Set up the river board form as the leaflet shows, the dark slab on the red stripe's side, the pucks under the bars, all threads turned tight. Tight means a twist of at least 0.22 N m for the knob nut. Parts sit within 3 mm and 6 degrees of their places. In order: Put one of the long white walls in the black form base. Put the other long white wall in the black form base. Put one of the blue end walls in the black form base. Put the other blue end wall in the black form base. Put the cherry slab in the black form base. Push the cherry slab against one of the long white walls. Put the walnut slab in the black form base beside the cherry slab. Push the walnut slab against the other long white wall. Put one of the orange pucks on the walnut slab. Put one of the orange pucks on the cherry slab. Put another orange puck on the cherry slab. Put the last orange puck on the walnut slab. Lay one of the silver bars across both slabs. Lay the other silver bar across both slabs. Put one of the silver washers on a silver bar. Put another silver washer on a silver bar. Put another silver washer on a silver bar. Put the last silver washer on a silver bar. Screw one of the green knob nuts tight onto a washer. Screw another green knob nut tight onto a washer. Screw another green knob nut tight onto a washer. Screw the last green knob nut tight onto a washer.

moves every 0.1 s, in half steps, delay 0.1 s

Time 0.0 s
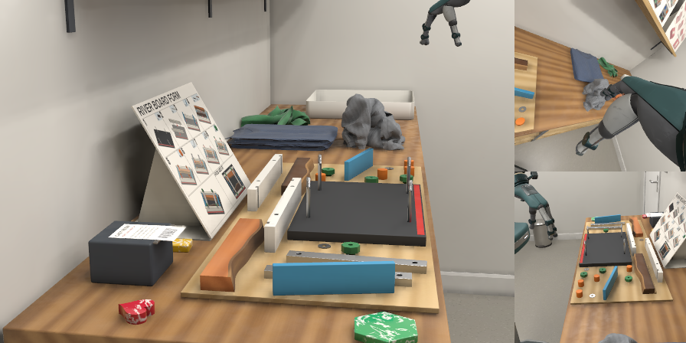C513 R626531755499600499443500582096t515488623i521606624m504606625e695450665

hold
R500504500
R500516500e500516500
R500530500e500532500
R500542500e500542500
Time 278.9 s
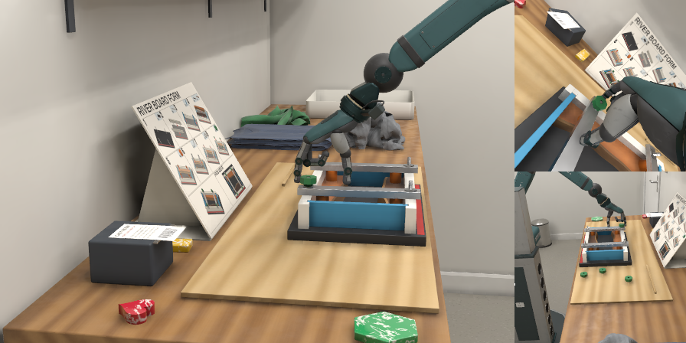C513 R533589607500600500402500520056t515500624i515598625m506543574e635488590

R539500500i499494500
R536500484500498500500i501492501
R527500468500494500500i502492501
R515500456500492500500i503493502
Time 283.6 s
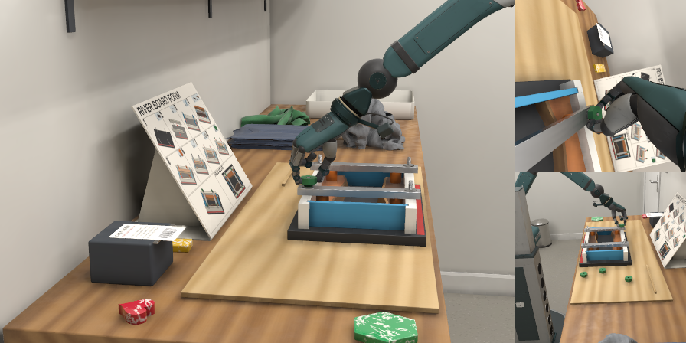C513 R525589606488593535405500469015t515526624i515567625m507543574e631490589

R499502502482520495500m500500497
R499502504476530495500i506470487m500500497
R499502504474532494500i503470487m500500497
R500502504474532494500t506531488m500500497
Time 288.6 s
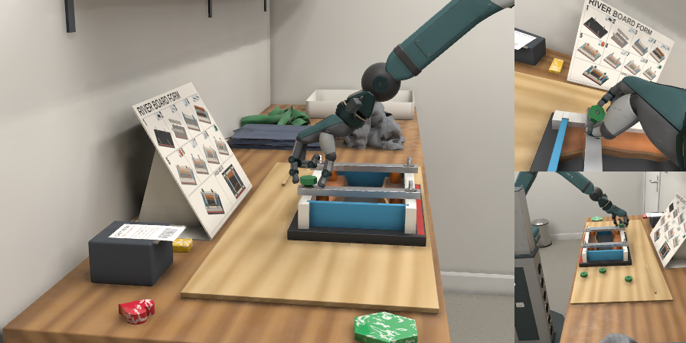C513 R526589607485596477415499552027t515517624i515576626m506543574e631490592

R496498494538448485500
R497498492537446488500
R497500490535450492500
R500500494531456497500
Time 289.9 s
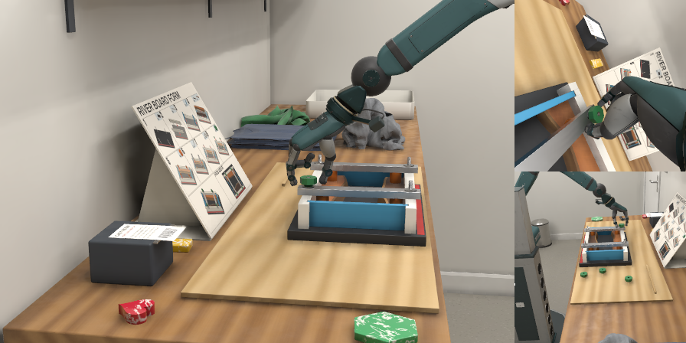C513 R525589607496597525401500484027t515518624i515576626m506543574e629491590

Rt500505500i500494500
Rt500504500i500494500
Rt500504500i500494500
Rt500504500i500496500
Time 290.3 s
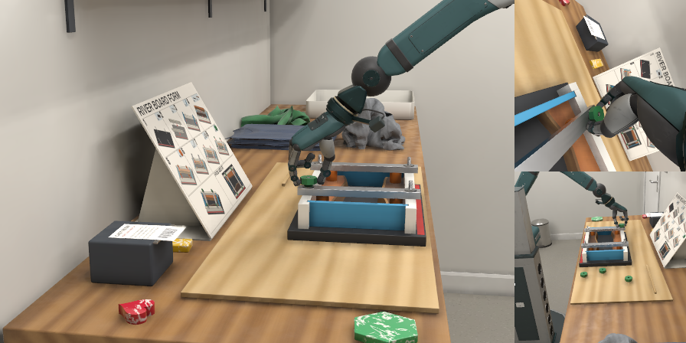C513 R525589606496597524401500484018t515523624i515569626m506543574e629491590

Rt500499500
Rt501511497i502486496m500500499
Rt502523493i504475491m500500497
Rt503530489i505468486
R501498503494508500500i505469487m500500497
R500498504484522498500m500500497
R500498504477532500500t503529490m500500497
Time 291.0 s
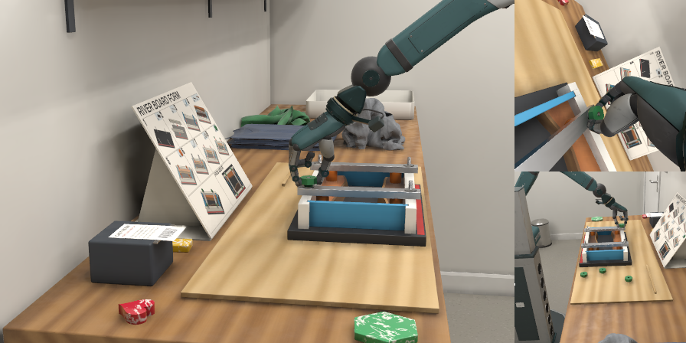C513 R525589607497597523401500487014t516526624i517566626m506543571e629491590

R500498504474536501500m500500497
R502498507474536501500
R503498508476534501500t508530489m500500497
R503498508477534504500
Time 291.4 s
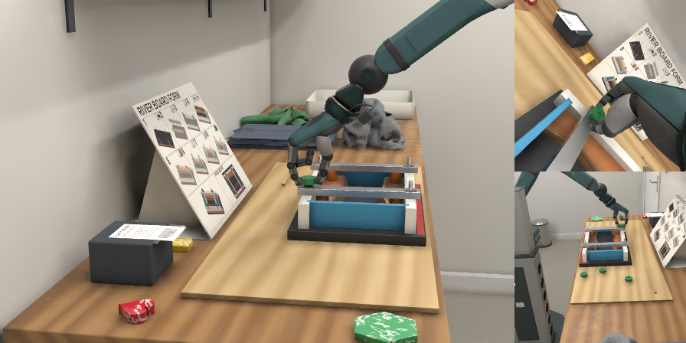C513 R525589606500600505401500512013t511526624i516566625m506544567e629492591

R503498508476536506500t510529489m500500497
R505500508476536508500
R505500508477536510500t512529489m500501498
R506500507482526508500
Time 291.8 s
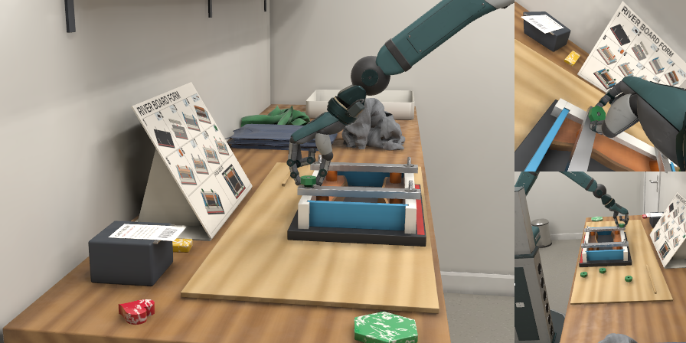C513 R525589607495599488407500536013t510527623i517566625m506544564e630491591

R504500506492514503500
R503500503497504501500
R503498503t513529489
hold
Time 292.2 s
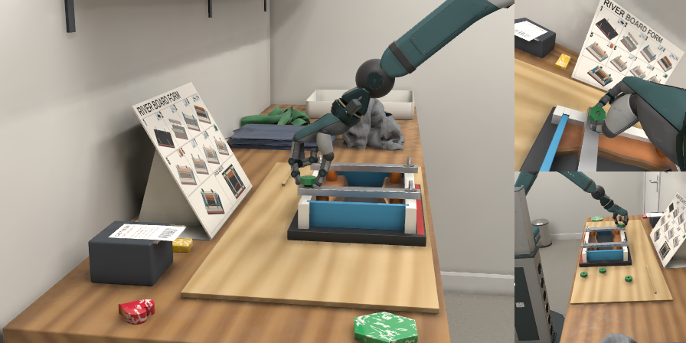C513 R525589607489597480412500547014t510527623i517566626m506545563e630491592

R505500504494510504500
R506500507483524511500t514529489
R508500507477534515500
R508502507473536520500
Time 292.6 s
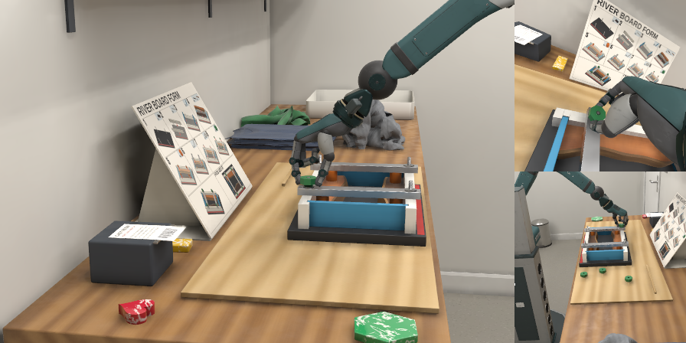C513 R525589607484596476416499554014t511527623i517566626m506545563e631490592

R507502505479528516500
R505500504t515529489
hold
hold
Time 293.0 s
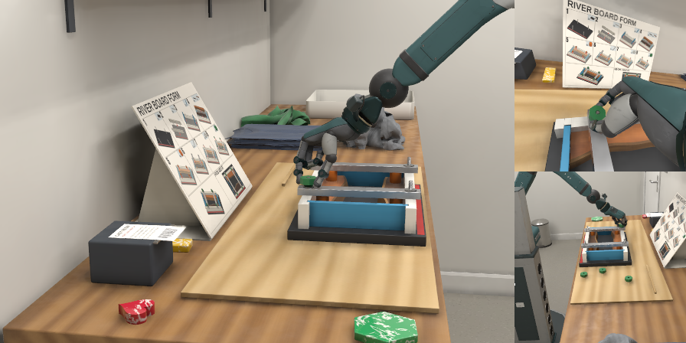C513 R526589607470590467427500568014t511527623i517567626m506545563e633489592

R501500498500500500500
hold
Rt516529489i504469487
hold
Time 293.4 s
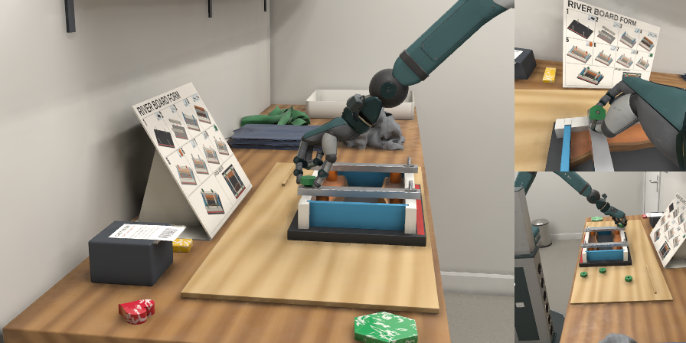C513 R526589607470590467427500568014t512527623i517567626m506545563e633490592

Rt513524492i503474491
Rt505509498i502490498
R502500501t499499500i501501500
Rt500497500i502502500
